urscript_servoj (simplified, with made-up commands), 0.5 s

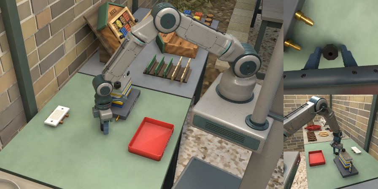R joints -34 57 11 88 -15 37 0, 489 380 16, -1 0 -100, -78 62 1, 46. Torso joints 571. Base. Camera -134 1168 944, 40 -70 -60, -85 -52 5
servoj([-0.5940, 0.9925, 0.1906, 1.5305, -0.2567, 0.6457, 0.0074])
rq_move(149)
set_torso([0.571])
set_base([0.000, 0.000, 0.0000])

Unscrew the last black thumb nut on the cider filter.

servoj([-0.6161, 0.9083, 0.1491, 1.5537, -0.1744, 0.6933, 0.1782])
